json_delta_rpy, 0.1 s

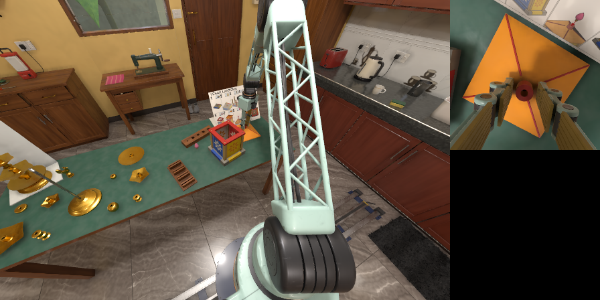R 820 -352 844, 0 0 -100, 36 -93 0, 41. Camera 51 177 1585, 60 -28 -75, -42 -91 0

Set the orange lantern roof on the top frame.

{"arm": {"grip": 0.01}}
